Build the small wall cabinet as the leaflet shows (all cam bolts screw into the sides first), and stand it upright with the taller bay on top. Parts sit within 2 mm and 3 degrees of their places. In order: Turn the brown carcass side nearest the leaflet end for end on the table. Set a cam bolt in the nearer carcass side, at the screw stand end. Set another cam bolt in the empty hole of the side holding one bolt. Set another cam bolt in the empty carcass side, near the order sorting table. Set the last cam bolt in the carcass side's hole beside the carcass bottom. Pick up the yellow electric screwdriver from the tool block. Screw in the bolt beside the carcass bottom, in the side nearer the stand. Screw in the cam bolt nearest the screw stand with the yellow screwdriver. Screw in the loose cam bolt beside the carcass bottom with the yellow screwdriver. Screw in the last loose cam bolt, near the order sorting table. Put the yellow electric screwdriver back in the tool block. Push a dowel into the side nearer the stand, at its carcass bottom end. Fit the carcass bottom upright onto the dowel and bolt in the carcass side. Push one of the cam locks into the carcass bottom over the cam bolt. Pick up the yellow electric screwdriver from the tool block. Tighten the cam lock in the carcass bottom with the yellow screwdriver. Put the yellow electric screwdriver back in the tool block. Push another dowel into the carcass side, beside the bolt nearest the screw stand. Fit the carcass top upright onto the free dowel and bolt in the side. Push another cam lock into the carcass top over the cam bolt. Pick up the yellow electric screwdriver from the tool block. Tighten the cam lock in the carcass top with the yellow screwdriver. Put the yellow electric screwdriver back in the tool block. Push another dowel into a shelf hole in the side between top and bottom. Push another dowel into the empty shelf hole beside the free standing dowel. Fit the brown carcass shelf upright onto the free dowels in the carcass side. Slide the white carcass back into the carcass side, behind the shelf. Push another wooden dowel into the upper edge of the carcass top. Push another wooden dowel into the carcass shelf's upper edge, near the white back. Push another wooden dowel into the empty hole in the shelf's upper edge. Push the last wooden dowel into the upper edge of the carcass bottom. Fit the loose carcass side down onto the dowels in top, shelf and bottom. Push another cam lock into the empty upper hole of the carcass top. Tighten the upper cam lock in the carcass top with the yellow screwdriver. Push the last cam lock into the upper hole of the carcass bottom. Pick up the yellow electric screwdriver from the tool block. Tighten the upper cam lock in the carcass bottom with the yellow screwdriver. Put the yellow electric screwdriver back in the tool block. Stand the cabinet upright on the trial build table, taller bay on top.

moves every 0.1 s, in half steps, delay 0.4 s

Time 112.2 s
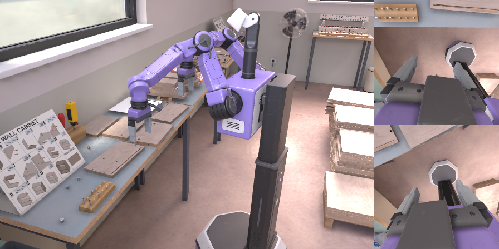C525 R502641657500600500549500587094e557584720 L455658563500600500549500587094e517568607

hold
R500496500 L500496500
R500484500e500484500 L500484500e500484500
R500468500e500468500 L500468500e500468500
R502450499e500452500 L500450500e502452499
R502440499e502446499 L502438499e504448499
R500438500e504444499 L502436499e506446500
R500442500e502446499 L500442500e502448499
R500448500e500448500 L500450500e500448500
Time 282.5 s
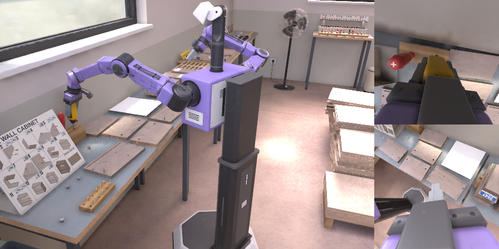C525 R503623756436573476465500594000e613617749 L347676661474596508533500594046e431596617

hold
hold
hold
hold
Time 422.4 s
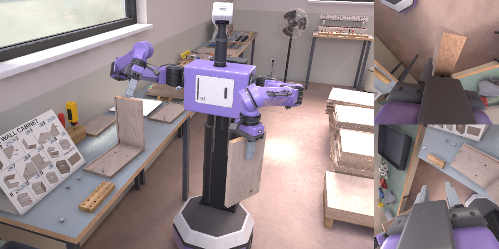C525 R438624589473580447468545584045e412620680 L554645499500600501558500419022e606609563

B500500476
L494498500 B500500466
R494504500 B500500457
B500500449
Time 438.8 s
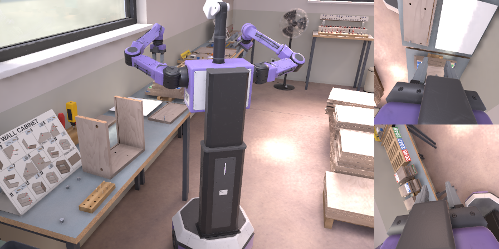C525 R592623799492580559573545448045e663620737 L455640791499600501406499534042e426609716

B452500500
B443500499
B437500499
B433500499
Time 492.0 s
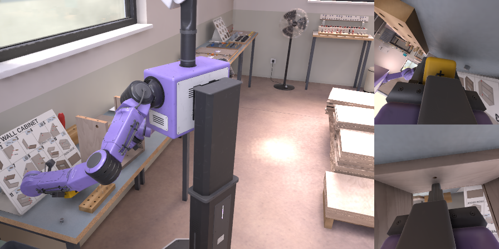C525 R419708616435573523467501406000e505648668 L392705538550554567414534537046e436641476

L511500513
hold
hold
hold
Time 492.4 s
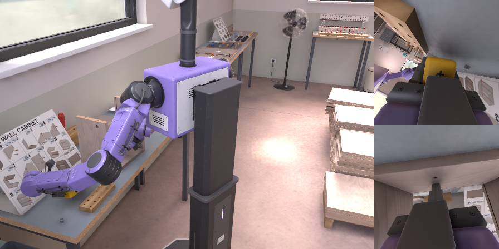C525 R419708616435573523467501406000e505648668 L392705538550554567414534537046e436641476

hold
hold
hold
hold
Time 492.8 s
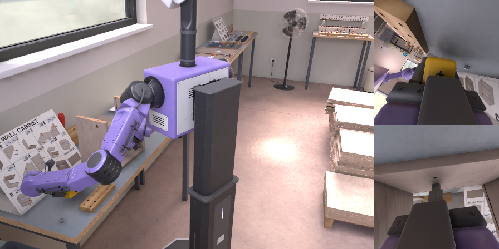C525 R419708616435573523467501406000e505648668 L392705538550554567414534537046e437641476

L504500499
L496500482499506498500
L488500468499506498500
L484500461499506498500
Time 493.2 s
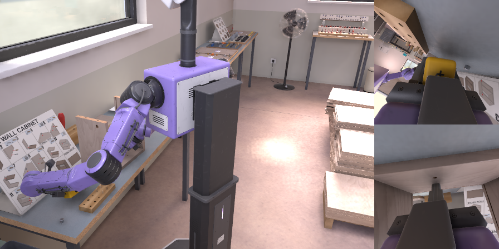C525 R419708616435573523467501406000e505648668 L392705538550554567414534537046e437641476

L485500471
R501522502498500494500
hold
hold
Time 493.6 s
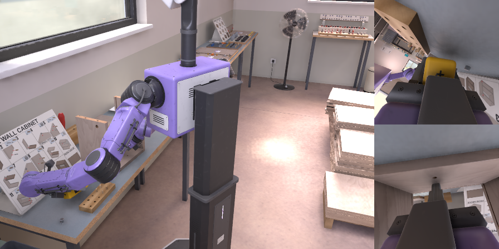C525 R419708616435573522467500406000e504648668 L392705536553554566415535539046e435639476

hold
hold
hold
hold
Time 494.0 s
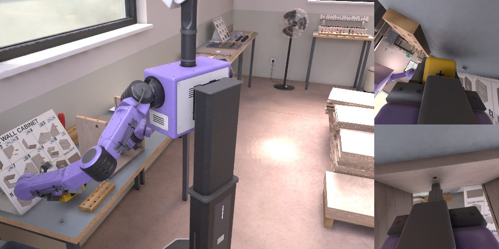C525 R419708616435573522467500406000e504648668 L390705532554554565416535541046e433638476

L498502501
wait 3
L502500514500498500500
L507500527501496502500
L508498533
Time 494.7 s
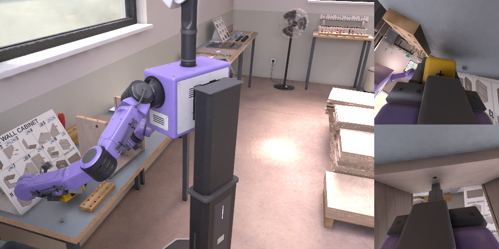C525 R419708616435573523467500406000e504648668 L391705532554554565416535541046e433638476

L507498529
L505500523502498499500
L504500518
L501500510
L500500508
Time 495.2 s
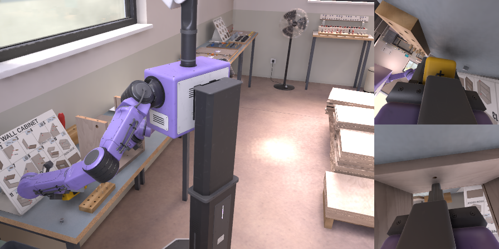C525 R419708616435573523467500406000e504648668 L392705535552554566415534539046e435639476

hold
hold
hold
hold
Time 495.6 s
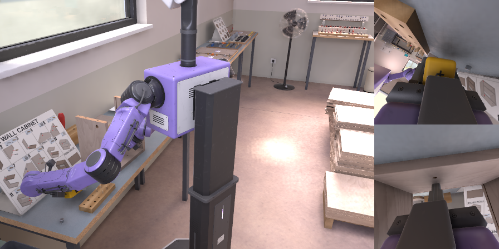C525 R419708616435573523467501406000e504648668 L393705538552553567414534539046e436640476

hold
hold
hold
L500500506
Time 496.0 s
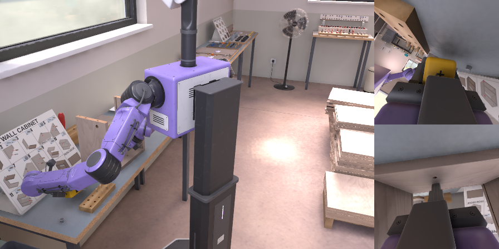C525 R419708616435573523467500406000e504648668 L393705538552553567414534539046e436640476

L501500510
L504500511
hold
L504502513
hold
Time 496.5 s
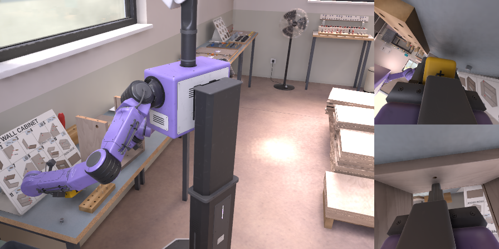C525 R419708616435573523467500406000e504648668 L393705538552553567414534539046e436640476

hold
hold
hold
L505500515
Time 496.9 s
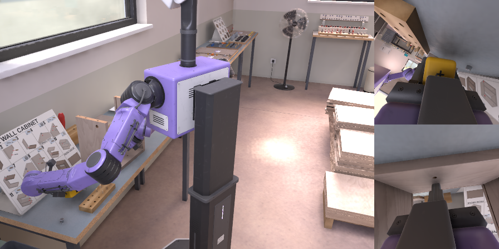C525 R419708616436573523467501406000e504648668 L393705538552553567414534539046e436640476

hold
hold
hold
hold
L495502497
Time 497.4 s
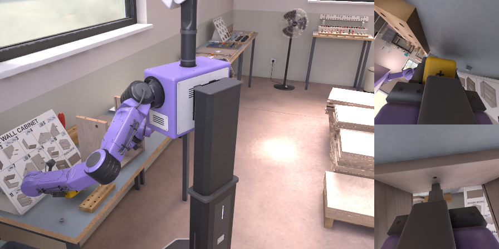C525 R419708616436573523467501406000e504648668 L393705538552553567415535539046e436640476

L488502481
L481500466
L479500459501500502500
L482500470
hold
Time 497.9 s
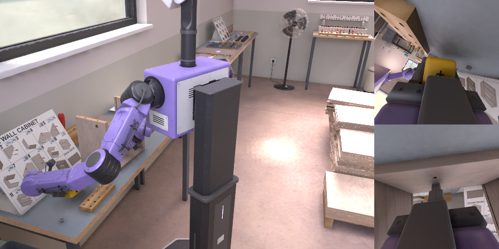C525 R419708616436573523467501406000e504648668 L393705538552553567415534539046e436640476

L495500497
hold
hold
R503498501499500496500 L498466501
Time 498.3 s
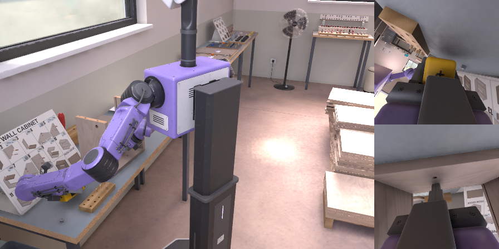C525 R419708616435573523467500406000e504648668 L390705532551553567414533539046e434638475

R502476499499500498500e502494508 L498428501
R502452499500500500500e502490512 L498386501
R502428499e502486514 L501362502
R505412503501500502500e499480517 L503348501
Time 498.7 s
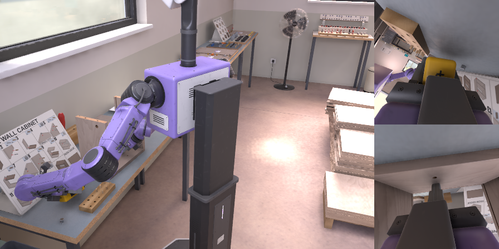C525 R419708616435573522467500406000e504648668 L390705532551554567414533539046e434638475

R504396505e498476520 L501344502
R505378509500500500500e496470522 L501344502
R506360511499500498500e492464521 L499342504501502497500
R511348515499500496500e490458522 L499342509500504500500
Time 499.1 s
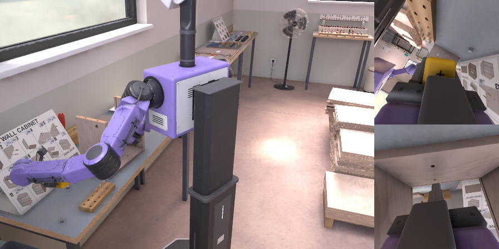C525 R419699616436573522468500405000e504646670 L389686532551554567414533539046e438633471

R515346522498500494500e489452524 L497346518499506504500
R522348529498500492500e489446526 L489362543498514515500
R524350536497500490500e490436528 L481382573496524526500
R532354547496500489500e498426534 L470412604493534538500
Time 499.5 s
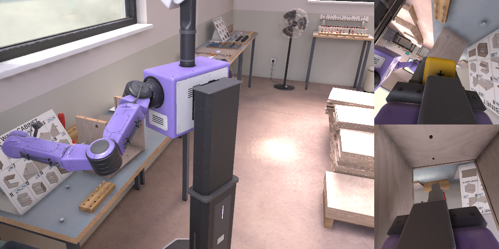C525 R420678617436573522468500405000e504641674 L389658532551554567414533539046e441627468

R540362561495500485500e511416541 L464438625491538545500
R554378577494502481500e533414551 L460464639490542549500
R566394590493502477500e555416554 L459476643490544554500
R577418606492502473500e581432556 L457488644490544556500
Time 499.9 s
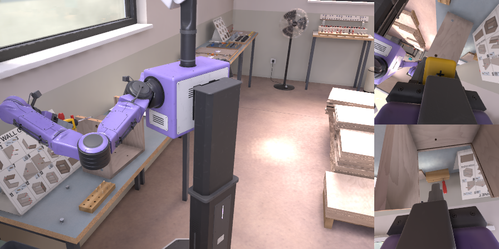C525 R424648623440577520468500405000e502629680 L386633542551563558416523549046e428621470

R587442617490500469500e600448552 L453492645490544556500
R594468626487500466500e615468546 L452498647490544556500
R596484631487500466500e622474535 L450500648490546556500
R597498633487500466500 L450504648490546556500
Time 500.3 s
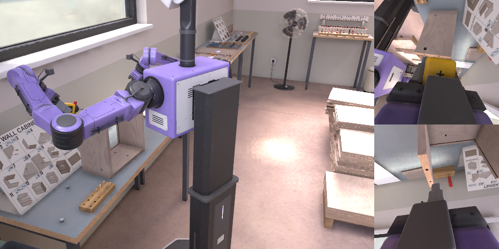C525 R433630636448584518467500405000e507618686 L380628564544579542426506567046e411611479

R597506633489502466500 L450504648490546556500
R598512631489502464500 L448506648491546557500
R597512629489502464500 L446508649491546557500e480454649
R594510626487500466500 L446512647491546557500
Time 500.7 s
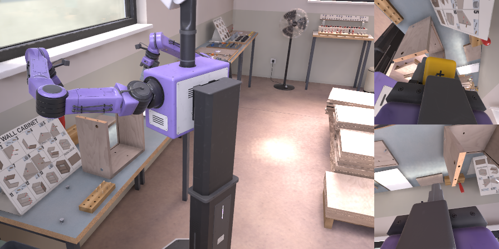C525 R448624657465593512468500405000e526611695 L371628589526593526448490585046e395594497

R588506619488500470500 L446518649490546556500
R572496597492500475500 L446526647490546556500
R556488572494500481500 L447538645490544556500
R534488540 L449554638490542554500
